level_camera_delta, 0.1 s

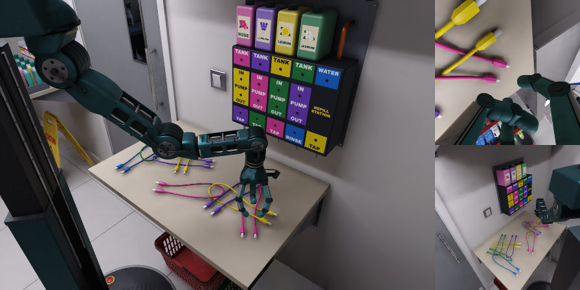R 98 737 695, -4 81 -59, -4 -59 -81, 37, tips 0 30 106, 22 13 152, -22 13 152. Base. Camera 1713, -1 56 83, 100 2 0

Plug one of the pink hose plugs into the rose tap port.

R498498501500500500499t500500499i501501501m499501501 B514500484
